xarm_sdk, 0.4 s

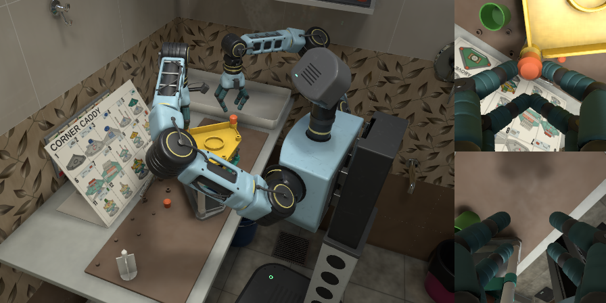R 417 -156 209, 0 0 -100, -65 -76 0, 37, tips 19 -27 131, 19 26 131, -19 26 131, -19 -27 131. L 446 112 270, 2 -2 -100, -71 71 -3, 18, tips 19 16 130, 19 -18 130, -19 -5 126, -19 5 126. Base. Camera -134 835 904, 38 -68 -63, -85 -52 4
right.set_servo_cartesian([417.4, -156.0, 209.3, 179.8, -0.1, -40.8])
right.set_gripper_position(280)
right.move_thumb(19.0, -26.7, 130.8)
right.move_index(18.6, 26.3, 130.7)
right.move_middle(-18.6, 26.5, 131.0)
right.move_ring(-18.6, -26.5, 131.0)
left.set_servo_cartesian([445.6, 111.6, 270.1, -178.4, 0.0, -135.1])
left.set_gripper_position(135)
left.move_thumb(18.6, 16.4, 130.0)
left.move_index(18.6, -17.5, 130.4)
left.move_middle(-18.6, -5.3, 126.0)
left.move_ring(-18.6, 4.9, 126.2)
base.move(0.0, 0.0, 0.0)

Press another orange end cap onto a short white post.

right.set_servo_cartesian([417.5, -156.0, 209.4, 179.8, -0.1, -40.8])
right.set_gripper_position(283)
right.move_thumb(19.0, -26.6, 130.8)
right.move_index(18.6, 26.4, 130.7)
right.move_middle(-18.6, 25.7, 130.9)
right.move_ring(-18.6, -25.8, 130.9)
left.set_servo_cartesian([445.7, 111.4, 262.0, -178.3, -0.1, -135.0])
left.set_gripper_position(23)
left.move_thumb(18.6, -5.4, 119.8)
left.move_index(18.6, 17.2, 110.4)
left.move_middle(-18.6, 14.9, 113.2)
left.move_ring(-18.6, -15.5, 113.4)
base.move(0.0, -0.1, 0.0)
